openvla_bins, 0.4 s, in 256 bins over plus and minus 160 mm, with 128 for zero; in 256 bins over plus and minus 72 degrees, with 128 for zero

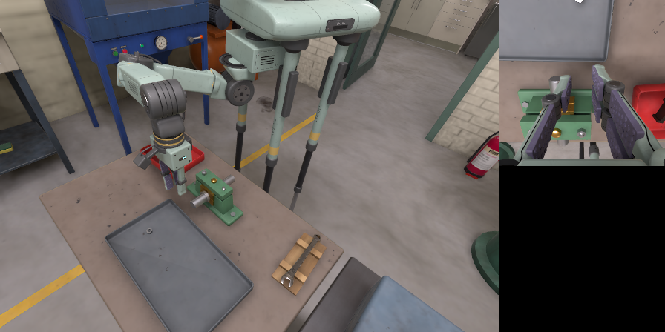R -186 48 671, -8 72 69, -72 -52 46, 25. Base. Camera 620, 8 -72 -69

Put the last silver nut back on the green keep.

98 160 119 134 82 85 53 128 128 128
